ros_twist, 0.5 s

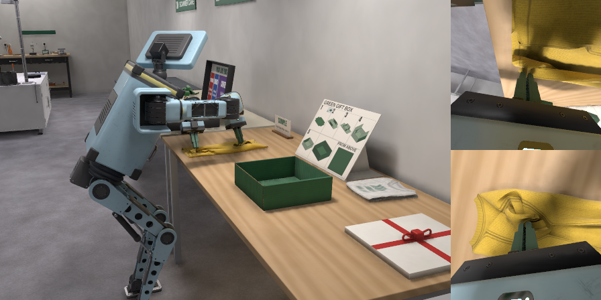R 539 2 839, 16 -40 -90, -90 -43 3, 3. L 283 -66 853, 0 -59 -80, 100 4 -4, 3. Base. Camera -217 -2031 1404, 30 91 -27, 95 -32 -1

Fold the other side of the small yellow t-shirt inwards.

right_twist: {linear: {x: -0.004, y: 0.018, z: 0.014}, angular: {x: -0.29, y: -0.27, z: 0.07}}
right_gripper: {position: 0.002}
left_twist: {linear: {x: 0.000, y: 0.016, z: -0.003}, angular: {x: -0.34, y: 0.00, z: 0.00}}
left_gripper: {position: 0.002}
cmd_vel: {linear: {x: 0.000, y: 0.000}, angular: {z: 0.000}}
